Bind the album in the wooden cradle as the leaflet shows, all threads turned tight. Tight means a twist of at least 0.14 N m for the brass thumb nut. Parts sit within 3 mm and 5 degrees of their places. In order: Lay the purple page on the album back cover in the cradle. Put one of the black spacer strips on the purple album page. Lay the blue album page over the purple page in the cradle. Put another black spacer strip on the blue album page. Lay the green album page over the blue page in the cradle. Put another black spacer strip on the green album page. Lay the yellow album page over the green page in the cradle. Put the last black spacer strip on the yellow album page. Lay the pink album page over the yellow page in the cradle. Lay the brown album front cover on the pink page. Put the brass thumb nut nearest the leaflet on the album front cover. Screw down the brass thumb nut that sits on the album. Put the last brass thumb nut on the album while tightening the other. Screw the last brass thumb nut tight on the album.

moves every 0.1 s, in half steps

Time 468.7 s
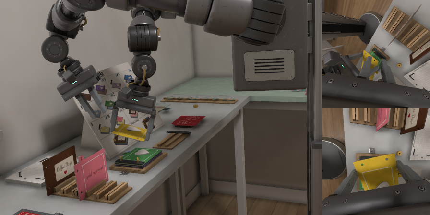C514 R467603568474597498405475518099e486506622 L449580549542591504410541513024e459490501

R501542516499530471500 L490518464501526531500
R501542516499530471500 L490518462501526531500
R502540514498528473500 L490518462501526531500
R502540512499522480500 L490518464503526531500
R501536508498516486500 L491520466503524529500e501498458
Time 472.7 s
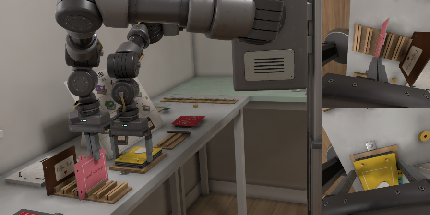C514 R467622572501600500411501545110e486524622 L445607536504600499410504544001e456502488

R506470511 L500462500e506468499
R515464523 L499442496
R525466545 L497416493
R538474567 L495402491
R548486589 L496398489
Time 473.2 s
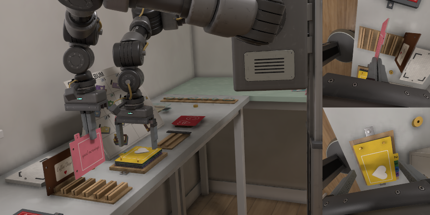C514 R472615582500600500411500545110e486518632 L444589534504600499410504544001e458491485

R555494600 L496406487e523434481
R558500605 L496430489
R558502605 L497454493
R558502605e541490600 L498480498
R556502602500502500500
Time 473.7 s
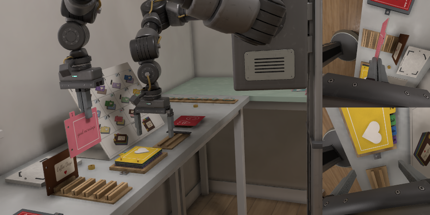C514 R486615608500600500411500545110e494516657 L443576532504600499410504544001e462481481

R556500604
R558500603
R560500605
R558502603
R550508593e572498579
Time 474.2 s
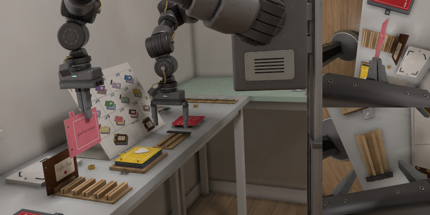C514 R500615633500600499411500546110e510515682 L443576532504600498410504544001e462481482

R542512578e563504563
R530518553
R521520536
R509520518 L500500498
R503514507
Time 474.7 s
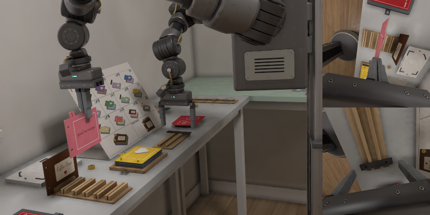C514 R506620643500600499411500546110e521518693 L443576532504600498410504544001e462481482

R500508500
hold
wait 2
R500502498
R500506498
R500512498502500500500
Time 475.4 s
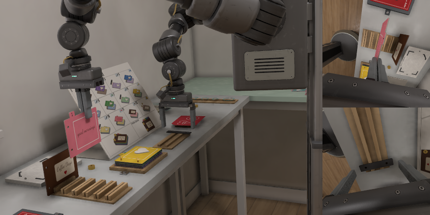C514 R506621643500600499411500546110e521519692 L443576532504600498410504544001e462481481

R500516498
R500520498500498500500
R500520498
R502516500500498500500
R502510500
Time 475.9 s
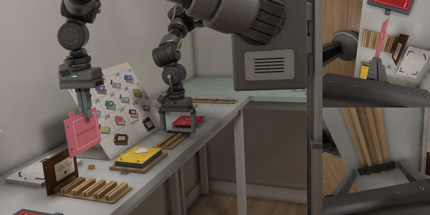C514 R506625642500600500411500545110e520522692 L443576532504600498410504544001e462481481

hold
hold
hold
R500500500500500500482
hold
hold
